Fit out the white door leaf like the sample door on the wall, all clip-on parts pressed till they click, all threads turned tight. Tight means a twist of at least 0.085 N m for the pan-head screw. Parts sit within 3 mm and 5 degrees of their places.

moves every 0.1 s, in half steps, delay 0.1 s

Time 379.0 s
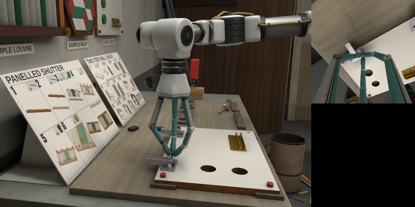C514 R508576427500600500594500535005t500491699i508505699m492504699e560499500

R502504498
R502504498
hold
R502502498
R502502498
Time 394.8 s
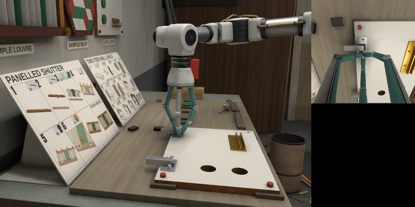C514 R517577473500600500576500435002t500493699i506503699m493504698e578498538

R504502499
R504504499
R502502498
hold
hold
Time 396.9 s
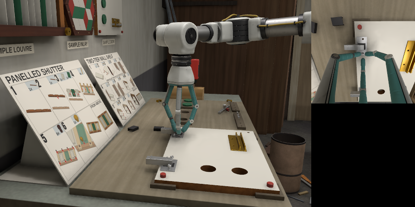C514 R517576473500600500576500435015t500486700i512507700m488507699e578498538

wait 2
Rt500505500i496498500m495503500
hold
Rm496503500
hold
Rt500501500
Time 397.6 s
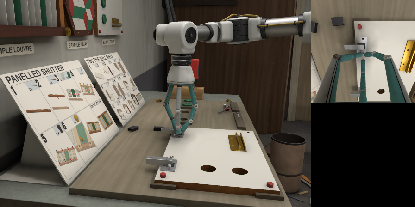C514 R517575473500600500576500435012t500491700i508505700m483510699e578498538

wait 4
R500498500500498500500
R496498501500494500500
R492498503500492500500
R490496503500490500500
R490498503500490500500
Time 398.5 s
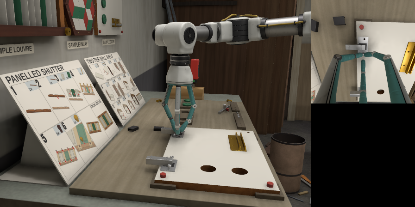C514 R516576473500600500578500438012t500492700i508504700m483510699e577498537

R489498505500488500500
R491500505500488500500
R495504505500490500500
R500508502
R502510500
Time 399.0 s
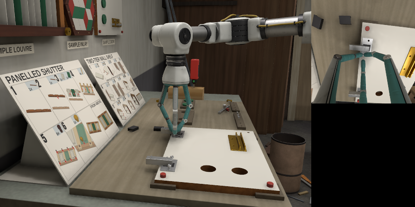C514 R513576474501600500583500444012t500492700i508504700m483510699e577498537

R502510500
R502508498
R501508494
R501506490500498502500
R502502488500494502500
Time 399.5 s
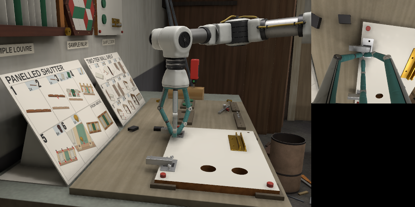C514 R513579474500600500583500445012t500492700i508505699m483510699e577499537

R502500486500490500500
R502498484500486500500
R502498482500482500500
R504498484500480500500
R506498485500478500500i499501500
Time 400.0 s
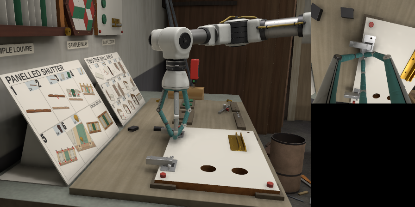C514 R513579471500600500588500453012t500491700i508504699m483510699e576500535

R506498485500478500500
R506500483500478500500t500500499
R506500483500478500500
R506500485500480500500
R508498485500480502500i500499500
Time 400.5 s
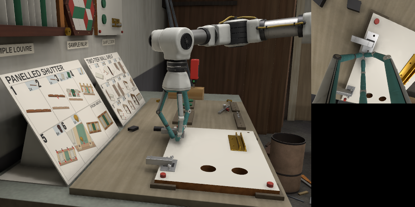C514 R513580469500600500594500466012t500492699i507505699m483510699e574500533

R508498487500482502500
R508496487500482500500
R506496489500484500500
hold
R503498494
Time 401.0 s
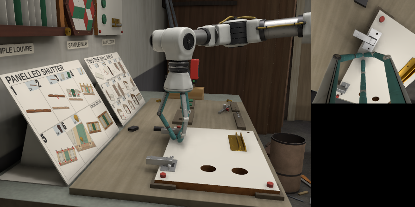C514 R514580466500600500598500481011t500491699i507504699m483510699e574500532

hold
hold
hold
hold
R504486499
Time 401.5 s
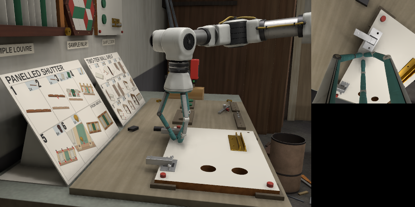C514 R514580465500600500598500482011t500491699i507504699m483510699e574500532

R504478499
R502476498
hold
hold
hold
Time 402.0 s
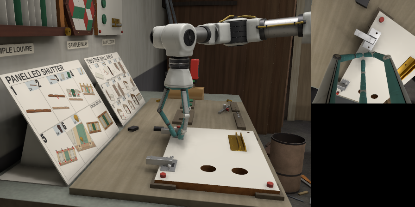C514 R515577465500600500598500482011t500491699i507504699m483510699e574499532

R502490498t500494500i506503500m504497500
R502482498500496500500
R504480499500484500500m504498500
R504482501500468500500i501501500
R506486501500458500500
R506488501500454500500
